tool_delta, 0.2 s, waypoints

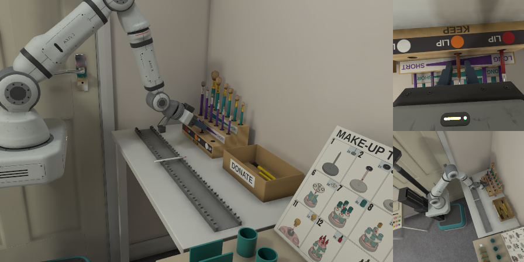R 39 443 1258, 73 54 41, -48 -2 87, 26. Camera 522, 2 35 94, 100 -4 0

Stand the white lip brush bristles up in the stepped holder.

R502499479500501500500
